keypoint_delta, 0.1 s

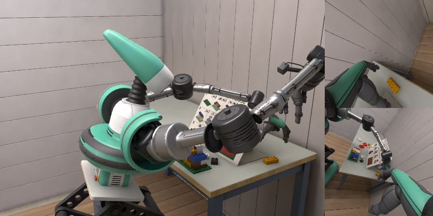R 409 319 943, 0 100 1, -10 -1 100, 77, tips 15 1 124, 24 93 125, 6 92 125, -10 40 66, -22 39 59. L 477 537 1247, -2 96 28, -100 -1 -4, 96, tips 15 10 123, 24 -104 125, 7 -104 125, -10 -40 66, -21 -39 59. Base. Camera 1426, 0 30 96, 100 1 0

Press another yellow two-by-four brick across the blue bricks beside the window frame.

R500500500501500496500500505t500500500i500501500m500500500r500500500l501500499 L516541523493497482477496530t500500500i500500500m500500500r500500500l500500499 B500500500
